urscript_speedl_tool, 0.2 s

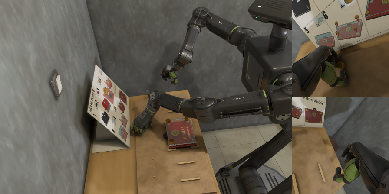R 35 863 1277, -1 100 0, -68 -1 73, 21, tips 17 22 106, 17 72 108, 7 43 74, -10 41 65, -21 39 60. L -131 984 1028, 0 100 1, 92 0 39, 21, tips 16 -22 106, 17 -72 107, 6 -43 74, -10 -40 66, -21 -39 59. Base. Camera 992, -7 59 80, 99 11 0

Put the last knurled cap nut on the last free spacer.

speedl(in_tool([0.000, 0.000, 0.000, 0.00, 0.00, 0.00]), a=5) # right
rq_move(200) # right
set_thumb([0.000, 0.000, 0.000]) # right
set_index([0.000, 0.000, 0.000]) # right
set_middle([0.000, 0.000, 0.000]) # right
set_ring([0.000, 0.000, 0.000]) # right
set_little([0.000, 0.000, 0.000]) # right
speedl(in_tool([0.002, 0.006, -0.009, 0.00, 0.00, 0.00]), a=5) # left
rq_move(235) # left
set_thumb([0.003, -0.033, 0.000]) # left
set_index([0.007, 0.034, 0.000]) # left
set_middle([0.000, 0.000, 0.000]) # left
set_ring([0.000, 0.000, 0.000]) # left
set_little([0.000, 0.000, 0.000]) # left
set_base([0.000, 0.000, 0.00])
